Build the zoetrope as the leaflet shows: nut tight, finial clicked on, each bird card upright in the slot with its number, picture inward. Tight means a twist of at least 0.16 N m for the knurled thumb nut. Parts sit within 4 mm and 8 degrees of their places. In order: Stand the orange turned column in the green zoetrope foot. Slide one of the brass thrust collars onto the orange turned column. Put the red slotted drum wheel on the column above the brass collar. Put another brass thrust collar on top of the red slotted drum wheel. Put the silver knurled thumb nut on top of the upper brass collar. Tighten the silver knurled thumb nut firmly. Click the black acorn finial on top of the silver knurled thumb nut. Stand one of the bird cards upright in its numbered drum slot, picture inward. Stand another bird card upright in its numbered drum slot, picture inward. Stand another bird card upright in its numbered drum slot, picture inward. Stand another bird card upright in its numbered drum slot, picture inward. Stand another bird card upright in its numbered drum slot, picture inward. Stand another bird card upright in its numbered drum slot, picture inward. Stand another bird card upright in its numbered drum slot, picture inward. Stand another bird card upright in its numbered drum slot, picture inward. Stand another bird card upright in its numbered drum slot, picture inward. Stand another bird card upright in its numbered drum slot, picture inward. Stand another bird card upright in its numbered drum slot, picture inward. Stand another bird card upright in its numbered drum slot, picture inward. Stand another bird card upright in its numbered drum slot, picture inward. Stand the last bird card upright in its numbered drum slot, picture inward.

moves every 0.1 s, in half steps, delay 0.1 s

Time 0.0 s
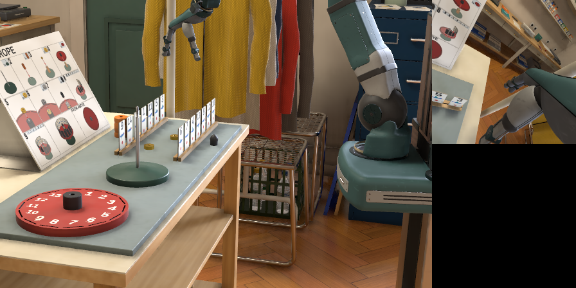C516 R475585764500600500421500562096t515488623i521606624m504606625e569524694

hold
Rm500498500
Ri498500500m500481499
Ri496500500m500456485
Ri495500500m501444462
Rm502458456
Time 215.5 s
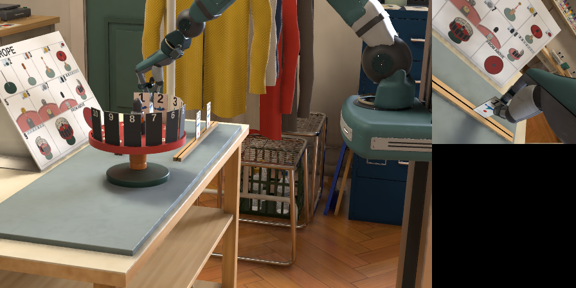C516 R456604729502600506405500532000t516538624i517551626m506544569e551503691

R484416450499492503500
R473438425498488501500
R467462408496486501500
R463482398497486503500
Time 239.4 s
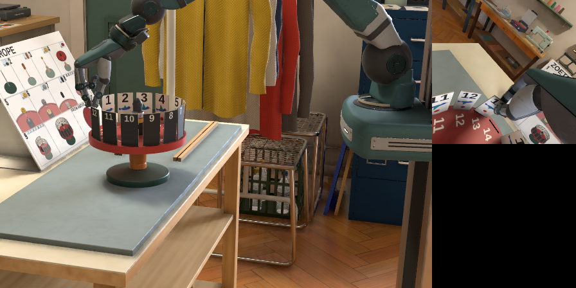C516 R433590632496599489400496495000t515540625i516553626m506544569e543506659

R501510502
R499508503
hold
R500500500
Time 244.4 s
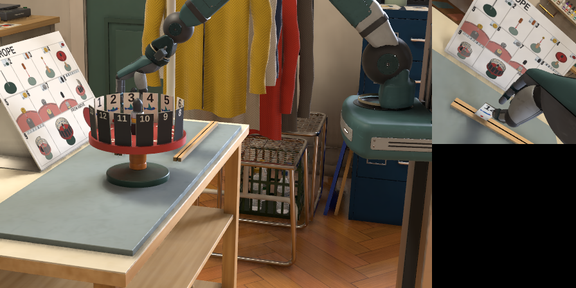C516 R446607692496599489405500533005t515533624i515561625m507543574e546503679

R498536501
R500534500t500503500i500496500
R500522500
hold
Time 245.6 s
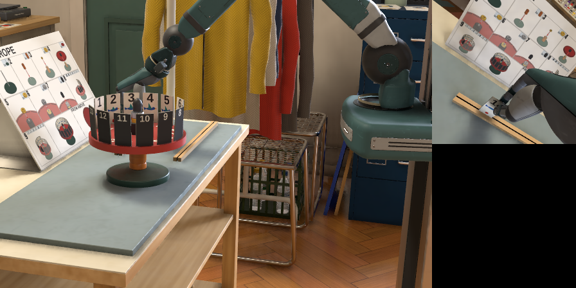C516 R446615692496599489405500533000t515538625i516553626m507543574e543506680

R499466498t500507498i501494498
R491442482501496502500m500500497
R481426460501492502500m500500497
R469432432499490503500
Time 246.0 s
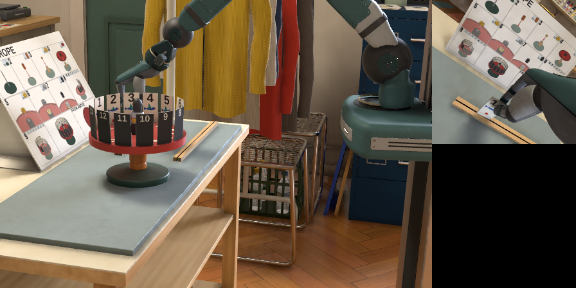C516 R445606690496599489405499531000t515539625i517552626m507543571e547503678

R461448410497488503500
R455458399498486505500
R454458395498486505500
R456458395496486506500
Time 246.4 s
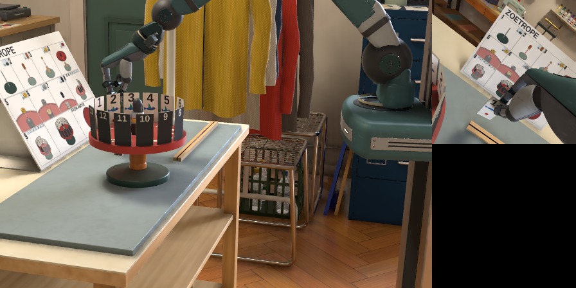C516 R437595672494599487402497522000t515539625i517552626m507543569e546503671

R456460395496486506500
R457462392496488506500
R463468392496488506500
R487484398496488506500
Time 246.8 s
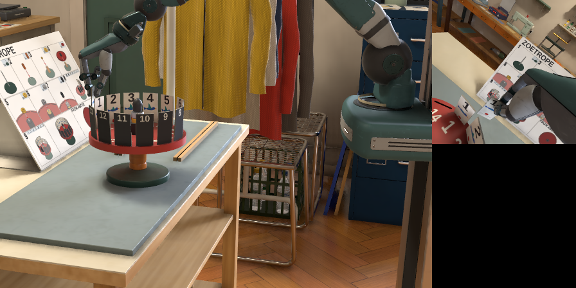C516 R428588654493599485401495514000t515539625i517552626m507543569e543505666

R513500412496490506500
R533506444496494506500
R537508474
R527506492498500501500
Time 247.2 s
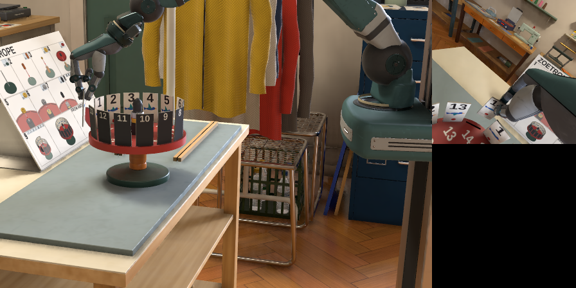C516 R429586637490598481401491507000t515539625i517552626m507543569e544505661

hold
hold
hold
R500504500497504497500
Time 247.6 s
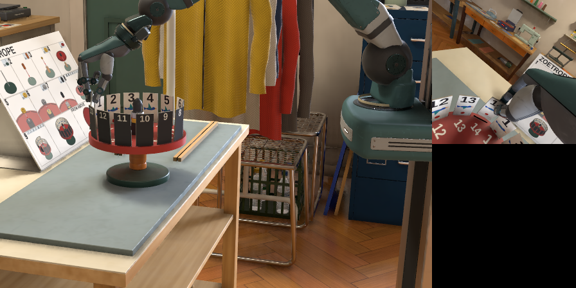C516 R432587636490598481401491507000t515539625i517552626m507543569e546503661

R500506500495508491500
R500508500495508491500
R501508502495506493500
R501508502
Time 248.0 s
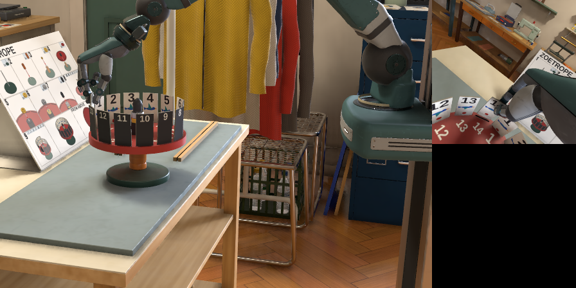C516 R432589635493597478401496512000t515539625i517552626m507543569e545504661

R499508503
R501510502
R501510502500500500500
Rt502506498m500501499
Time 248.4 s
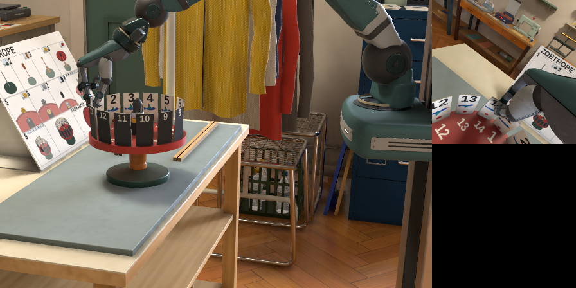C516 R432590636494597477401497513000t515539625i517552626m507543569e544505661

hold
hold
R498504494499500498500
R496508489499500496500
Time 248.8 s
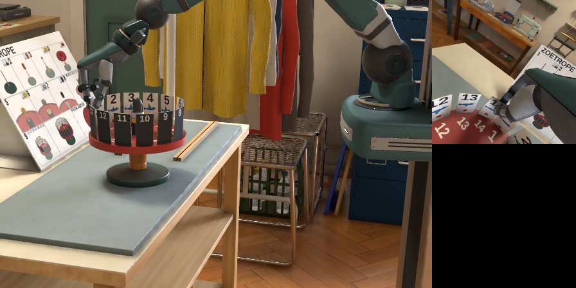C516 R432591636494597477401497513000t515539624i517552626m507544568e544505661

R496510482499500496500
R498508477499500496500
R502504476497500497500
R503500478t501504499i501496499
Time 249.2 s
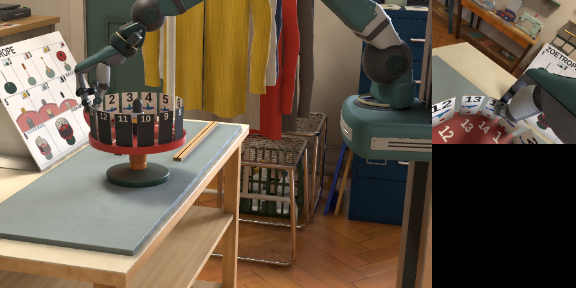C516 R432593633497597476401500513000t515539624i517552626m507544568e542507659

R501500485498500501500t500501500i500499500
R500498494t500499500i500501500
Rt500497500i499503500
Rt501495500i499508501
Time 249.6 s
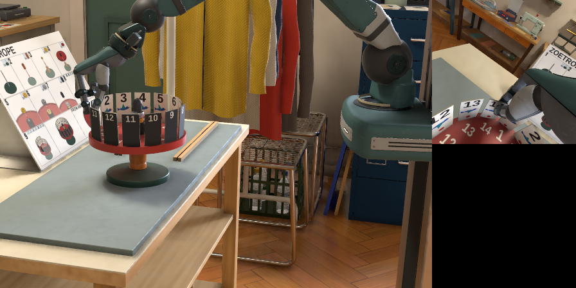C516 R432592629497597475401500513000t515538625i517553626m507544568e542507658

Rt501493499i498514500m500500503
Ri498514500m500499504
Rt500499500i499507499m500499505
Ri500499499m500500502
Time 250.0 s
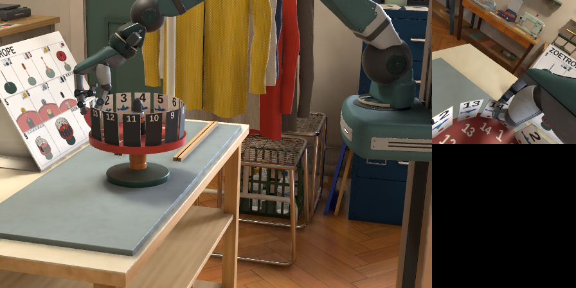C516 R432592629497597475401500513007t515532624i515562626m507544571e542507658

Rm500500502
hold
hold
hold
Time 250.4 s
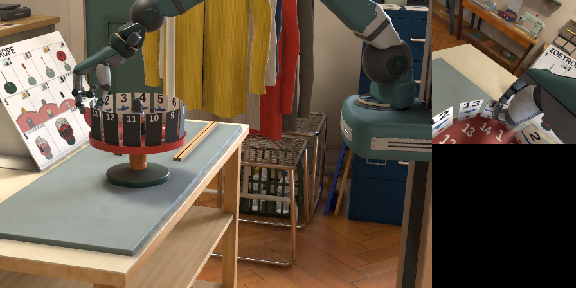C516 R432592629497597475401500513005t515533625i515561625m507543574e542507658

R500484500
R502464499t500494500i500506500
R506434494t500492500i500507500
R514414486500498500500t500495500i500505500
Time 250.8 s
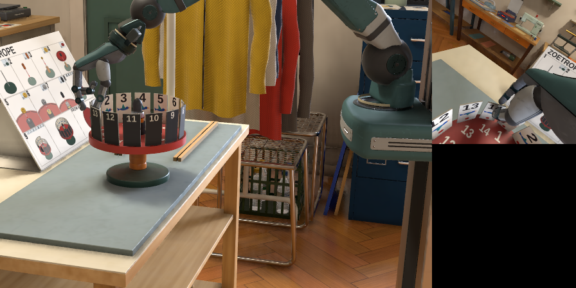C516 R432589629497597475401500513006t515532625i515562625m507543574e543506658

R533416467500492500500t500492500i500508500
R550434450500490500500t500496500i500505500
R546458451500490500500t500494500i500506500
R532474465499492498500t500496500
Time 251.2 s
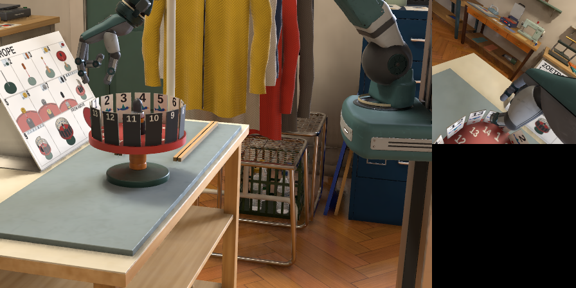C516 R440572622497597475400499508020t515523625i516571625m507543574e553499658

R517490481
hold
R501500497500500500500
hold
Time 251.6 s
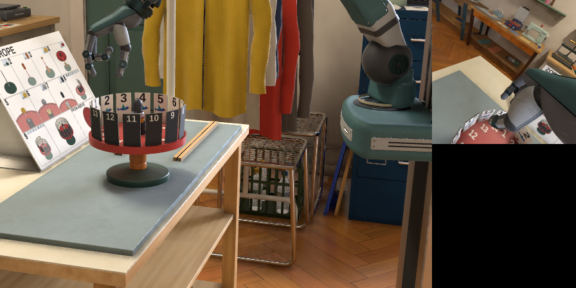C516 R443570619499597475400500505024t515520625i515574625m507543574e555498657

hold
hold
hold
hold
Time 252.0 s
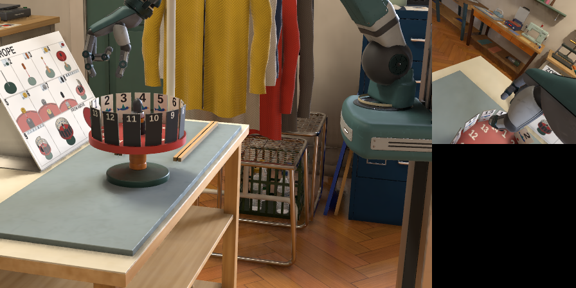C516 R442570619499597475400500505025t515519625i515574625m507543574e555498657

hold
hold
hold
hold
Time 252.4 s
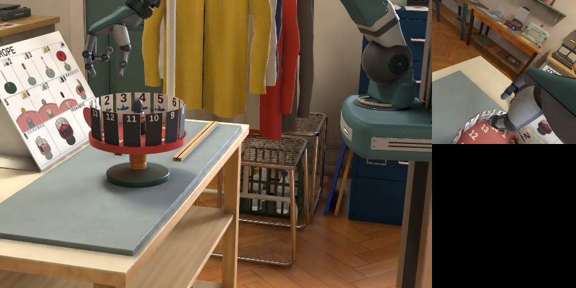C516 R442570619499597475400500505025t515519625i515574625m507543574e555498657

done
